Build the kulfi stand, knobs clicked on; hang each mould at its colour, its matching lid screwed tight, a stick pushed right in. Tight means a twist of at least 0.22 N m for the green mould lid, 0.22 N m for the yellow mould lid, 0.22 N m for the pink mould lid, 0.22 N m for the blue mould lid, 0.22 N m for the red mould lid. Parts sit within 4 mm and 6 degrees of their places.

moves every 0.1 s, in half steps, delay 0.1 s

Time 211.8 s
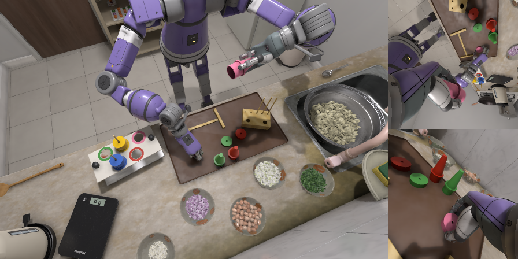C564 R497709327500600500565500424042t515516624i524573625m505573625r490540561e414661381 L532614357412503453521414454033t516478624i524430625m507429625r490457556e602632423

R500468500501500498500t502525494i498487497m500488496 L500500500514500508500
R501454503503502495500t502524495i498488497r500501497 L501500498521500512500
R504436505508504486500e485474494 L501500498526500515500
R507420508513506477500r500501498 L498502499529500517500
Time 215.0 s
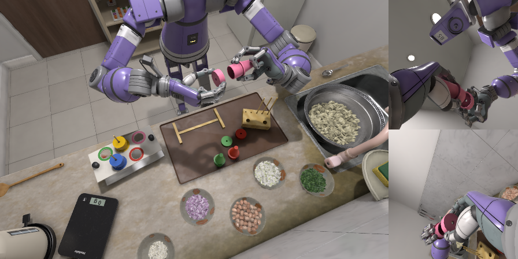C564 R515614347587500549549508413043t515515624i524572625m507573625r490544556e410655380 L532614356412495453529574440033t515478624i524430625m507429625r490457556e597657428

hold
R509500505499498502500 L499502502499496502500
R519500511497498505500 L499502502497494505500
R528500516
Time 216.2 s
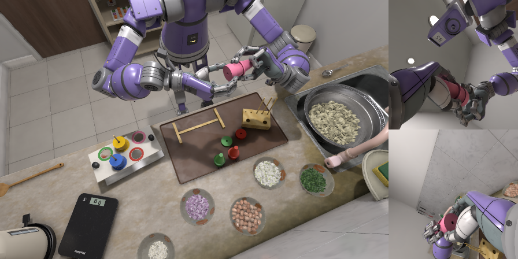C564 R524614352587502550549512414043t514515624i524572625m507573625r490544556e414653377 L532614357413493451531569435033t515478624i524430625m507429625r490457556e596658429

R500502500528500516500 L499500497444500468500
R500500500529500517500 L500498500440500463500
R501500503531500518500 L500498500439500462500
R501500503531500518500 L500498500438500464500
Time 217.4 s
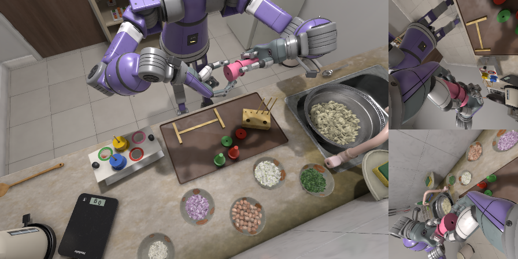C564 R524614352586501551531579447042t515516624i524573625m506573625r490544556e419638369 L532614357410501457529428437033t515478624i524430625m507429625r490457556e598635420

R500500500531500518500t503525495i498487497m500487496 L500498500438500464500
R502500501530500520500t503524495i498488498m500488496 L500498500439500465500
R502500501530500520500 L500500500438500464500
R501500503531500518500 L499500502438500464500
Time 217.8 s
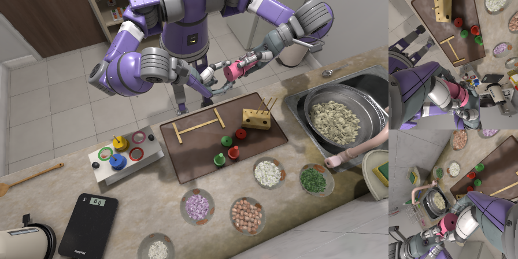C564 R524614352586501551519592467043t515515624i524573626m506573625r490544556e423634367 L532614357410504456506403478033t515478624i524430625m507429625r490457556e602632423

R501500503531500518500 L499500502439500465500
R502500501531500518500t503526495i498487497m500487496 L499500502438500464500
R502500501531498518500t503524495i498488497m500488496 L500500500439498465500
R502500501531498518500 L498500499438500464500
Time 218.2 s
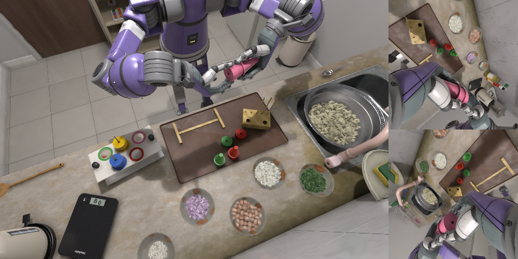C564 R524615353586500551506599489043t515515624i524573626m506573625r490544556e428631365 L532614357412507453480405524033t515478624i524430625m507429625r490457556e606633429

R502498501529500517500t502520497i499490498m500490497 L499500502439500465500
R499498502524500514500t500507499i500497499m500497499 L499500502451500472500
R499500502517500510500t500499500i500501500m500501500 L499500502465500480500
R498500499509500505500t500499500i500501500m500501500 L498500499481500489500
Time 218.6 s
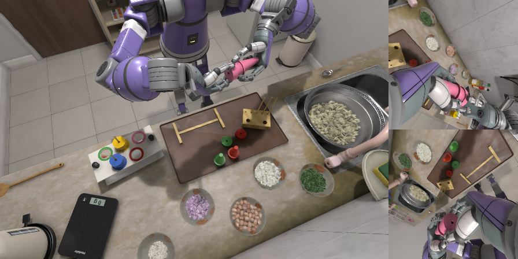C564 R524614353586500552495599509044t515515624i524574625m506574625r490544556e432628363 L532614357414507450460429558033t516478624i524430625m507429625r490457556e609636435

R498500496t500498500i500502500m500501500 L498500499497500498500
R499500497493500496500t501498500i500502500m500502500 L501500498516500509500
R498500499484502491500t501495500i499507500m500506500r500499502 L501500498533500519500
R498500499474502485500t500495500i499509500m500509500r500498505e473504507 L501500498552500530500
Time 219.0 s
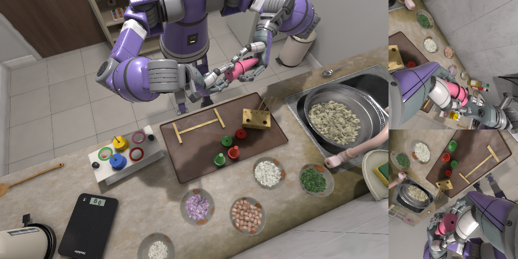C564 R524614352586500552495600508049t515512624i524576625m506577625r490544556e433628363 L532614357414507450462427556033t515478624i524430625m507429625r490457556e609636435

R500500500465500480500t500498500m500507500r500499505 L501500498568498539500
R500500500462500478500r500499505 L500500500575500543500
R501500498464500479500r500499505 L500500500575500543500
R501500498464500479500 L501500498576500544500
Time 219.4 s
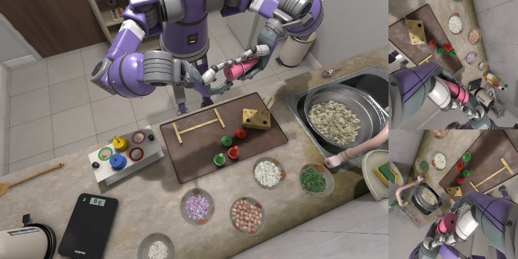C564 R524614352586501551510598483060t515509624i523584625m506584625r490542562e427630365 L532614357412506454487401511033t515478624i524430625m507429625r490457556e606633429

R500500500465502477500r500499503 L501500498573500542500
R500500500463502476500 L500502500575500543500
R500498500462500478500 L498502499575500543500
R500500500464500479500 L498502499575500543500
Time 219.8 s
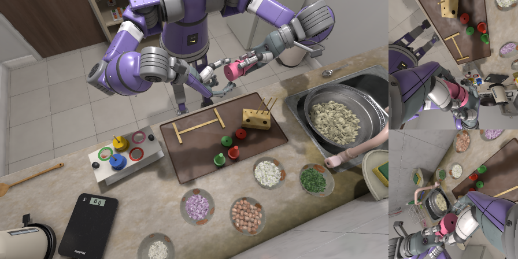C564 R524614352586501551525586456060t515509624i523584625m506584625r490540566e422635367 L532614357410503456518412456033t515478624i524430625m507429625r490457556e601633423

R500500500465500477500 L500502500572500544500
R500500500465502477500 L500502500572500544500
R500500500464502479500 L500502500573500542500
R500498500464500479500 L500502500575500543500
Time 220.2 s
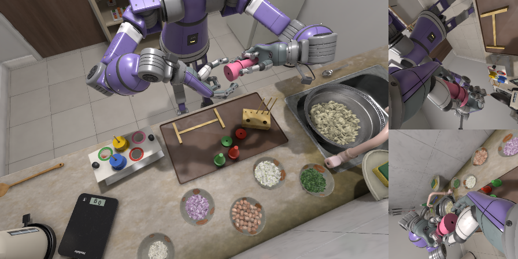C564 R524614352587500550537566435060t515509624i523584625m506584625r490540566e417640370 L532614357410498456540457419033t515478624i524430625m507429625r490457556e597637419

R500500500462500478500t500503500i500497500m500497500 L500502500575500543500
R501500498463500476500t500505500i500495500m500495500 L499502502574500545500
R500500500465500477500t500505500m500495500 L499500502574500545500
R500500500465500477500t500505500i500495500m500495500e491526516 L500500500575500543500
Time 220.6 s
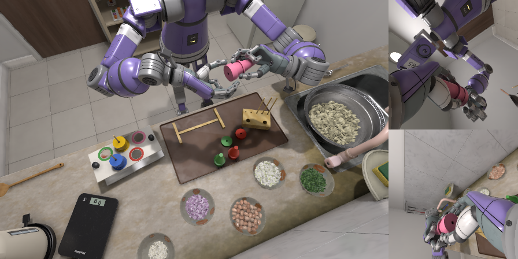C564 R524614352587500550546539420054t515512624i523581625m506581625r490540566e414646374 L532614357411495454544521413033t515478624i524430625m507429625r490457556e595647421

R500500500465500480500t500504500i500495500m500495500 L499500502571500541500
R500500500477500487500t499504500i500495500m500495500 L499500502546500529500
R500500500488500493500t499499500i500495500m500495500 L499500502523500516500
R500502500493500496500i500495500m500500499 L500500500511500509500
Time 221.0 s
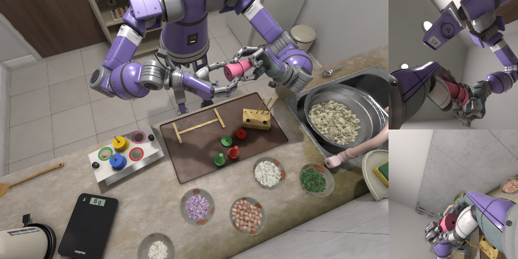C564 R524614352587500550549515414046t517515625i523575625m506576625r490540566e413651376 L532614357413493452533565432033t515478624i524430625m507429625r490457556e596657427

R500502500496500495500t499507499i500498499m500498499 L500500500509500508500
R502500501496500495500t499521497i500494499m500493498r500500498 L500500500512500507500
R502500501495500497500t500531492i499488497m500486496r500500497 L502498501512500507500
Rt500532492i499485497m499485496
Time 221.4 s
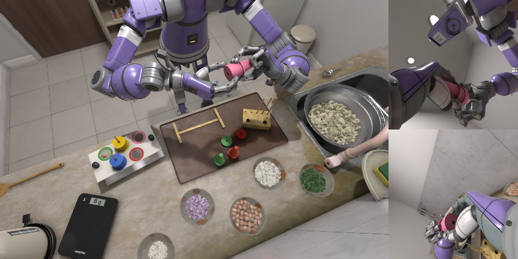C564 R524614352587500550549510414043t517516624i524574625m506575625r490540565e413653377 L532614357413493451529573438033t515478624i524430625m507429625r490457556e596659429

R500502500498500499500t500532491i498483496m499483495r500500497 L499500502
Rr500500497
hold
R500500500502500501500t500537488i498482495m500482494r500500497 L500498500498500499500t504466488i497517495m499519492
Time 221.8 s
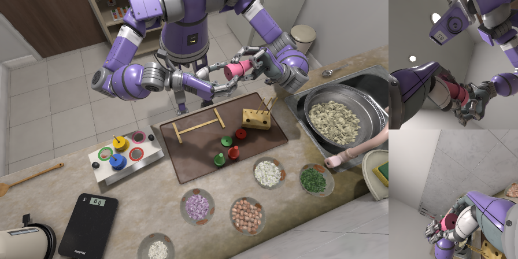C564 R524614352587500550549509414042t518517624i524573625m506574625r490540561e414653377 L532614357413493451529574439033t515478624i524430625m507429625r490457556e596659429

R501502498507500504500t501542485i498479495m500479493 L500498500488500493500t505461484i497519494m499521490
R501502498514500508500t501543484i497479494m500478492r500501497 L501500498474500485500t505460484i497520494m499522490
R501502498521500512500t502543484i497479494 L499500497456500477500
R500502500528500516500 L498498499444500468500t503460484
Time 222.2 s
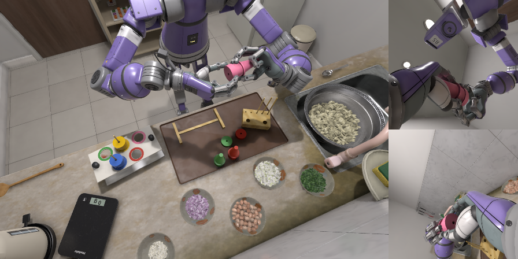C564 R525614352587500550549517414041t516517624i524572625m506574625r490541558e413652377 L532614357413493451534563430032t516478624i524430625m507430625r490457556e596657428

R502502501530500520500r500501499 L500498500438500464500
R502500501530500520500 L500498500436500463500
R502502501531500518500 L501498498438500464500
R500502500531500518500 L499496497439500462500
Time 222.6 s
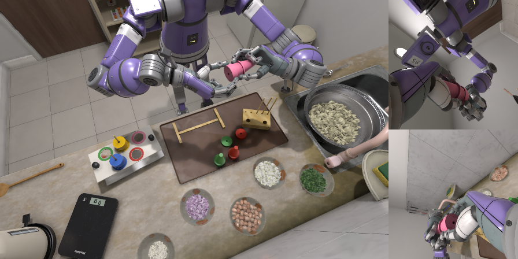C564 R525614352587500550545542421041t516517624i524572625m506574625r490542556e414647374 L532614357411494455544514411032t517478624i524430625m507430625r490457556e595649421

R500502500530500520500 L498496499439500462500
R501500503530500520500 L500496500438500464500
R501500503533500519500 L500498500438498464500
R502502501531500518500 L501498498438498464500e518466508
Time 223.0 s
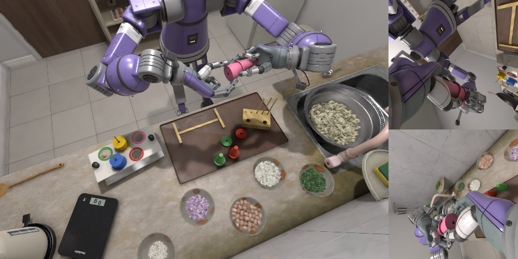C564 R525614352587500550538565434041t516517624i524573625m506574625r490542556e416642371 L532614357410498457540461417032t517477624i524430625m507430625r490457556e596640418

R502502501528500519500 L501496498439498465500
R501500503530500520500 L500496500439498465500t501461484
R501500503532500521500 L500496500436500463500
R501502503531500518500t504543484r500501499 L500498500436500463500
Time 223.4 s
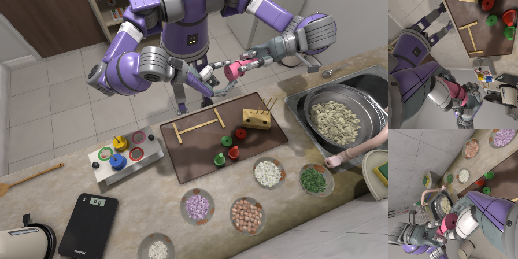C564 R525614352587500550528583452041t516517624i524572625m506574625r490542556e420637368 L532614357410502457525419446032t516477624i524430625m507429625r490457556e600634420

R502502501529500517500 L500498500439498465500
R500500500531500518500 L500498500439498465500
R500500500531500518500 L500498500439500465500
R502502501528500519500 L500498500439500465500
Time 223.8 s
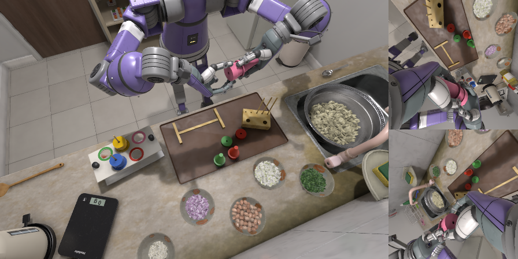C564 R525614352587500550516595473041t517517624i524572625m506574625r490543555e424634366 L532614357411505455500401489032t515477624i524430625m507429625r490457556e603632425

R502500501530500520500 L500498500438500464500
R501500503531500518500 L499500502438500464500
R499500502531500518500 L499500502438500464500
R502500501529500517500 L500500500443498467500
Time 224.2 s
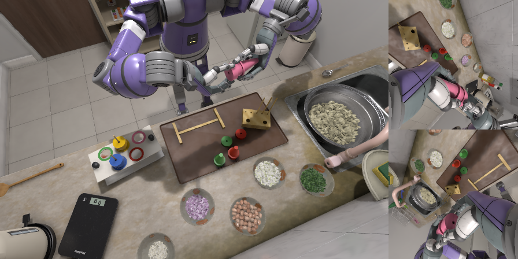C564 R525614353587500550503600495041t517517624i524572625m506574625r490543555e429630364 L532614357412507452474410535032t514477624i524430625m507429625r490457556e607633430

R502500501524500514500 L500500500451498472500
R500500500517500510500 L500502500465500480500
R500498500508500507500 L500500500481500489500t506461484
R500498500
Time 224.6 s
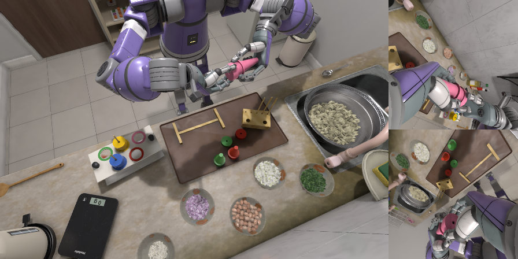C564 R525614353587500550493599512041t517517624i524573625m506574625r490543555e433628363 L532614357414507450459432561032t514477624i524430625m507429625r490457556e609636435

R500500500500500500500
hold
hold
hold
Rt502523495i498489498m500488497
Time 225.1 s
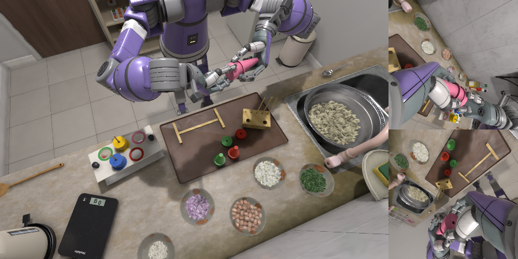C564 R525614353587500550493599512041t517517624i524573625m506574625r490543555e433628363 L532614357414507450458433562032t514477624i524430625m507429625r490457556e610636436

Rt499500500i500499500m500499500 L501502498
R498500499t500499500i500501500m500501500
Rt500499500i500501500m500502500 L501500498503500502500
R500498500493500496500t500499500i500502500m500502500 L500500500516500509500
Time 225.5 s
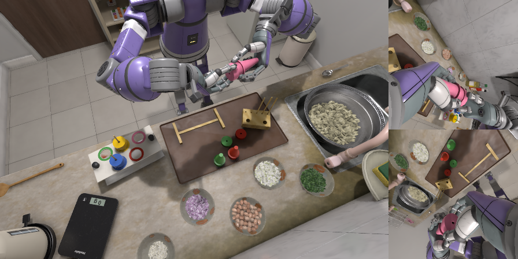C564 R525614352587500550493599512046t517515625i525575626m506576625r490543555e433628363 L532614357414507450459433562032t515477624i524430625m507429625r490457556e610637436

R500498500484500491500t498510499i499495499m500496499r500497510e481500505 L500500500531500518500
R498500499474502485500t499527495i498486498m500488497r500497508 L501500498552500530500
R498500499465502480500t502541487i497479495m499481494r500499504 L499500497568500539500
R498500499464500479500t503544483i497476493m499478492r500500497 L500500500573500542500
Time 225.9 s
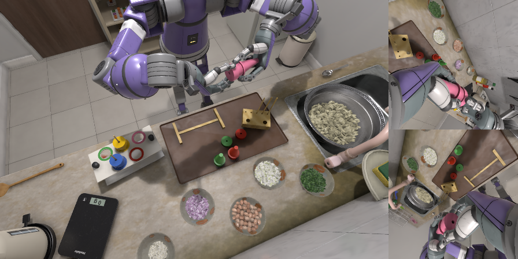C564 R525614352587500549501600497043t517517625i524574626m506576625r490540563e430628363 L532614357413506452472412538032t514477624i524430625m507429625r490457556e608634433

R500500500464500479500t503544483 L500500500571500541500
R500502500471500483500i497476493r500500497 L500498500559500534500t507461484
R500502500479500488500t503540485i497477494m501480493r500501497 L500498500543500525500
R500502500488500493500t503542485 L500500500524500514500
